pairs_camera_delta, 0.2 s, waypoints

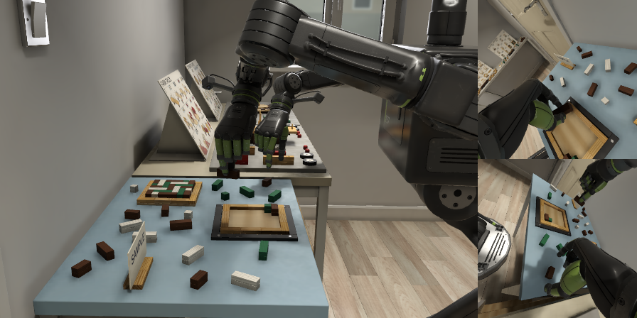R 101 3 1221, -1 96 28, -48 24 -84, 44, tips 15 6 124, 15 87 125, 6 43 74, -10 40 66, -21 39 59. L -23 19 947, -1 96 28, 36 -26 90, 5, tips 15 -31 124, 16 -57 126, 7 -45 63, -10 -42 56, -22 -41 51. Base. Camera 419, 1 -96 -28

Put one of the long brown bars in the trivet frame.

R: position x=+0 y=+0 z=+0 grip=+1 thumb thumb_x=+0 thumb_y=+0 thumb_z=+0 index index_x=+0 index_y=+0 index_z=+0 middle middle_x=+0 middle_y=+1 middle_z=-1 ring ring_x=+0 ring_y=+1 ring_z=-1 little little_x=+0 little_y=+0 little_z=+0 | L: position x=+35 y=-5 z=+38 rotation rx=+0.2 ry=-8.3 rz=-2.9 grip=-5 thumb thumb_x=+2 thumb_y=-11 thumb_z=-3 index index_x=+2 index_y=+10 index_z=-4 middle middle_x=+0 middle_y=+1 middle_z=+0 ring ring_x=+0 ring_y=+0 ring_z=+0 little little_x=+0 little_y=+0 little_z=+0 | base forward=+0 left=+0 turn_left=+0.0
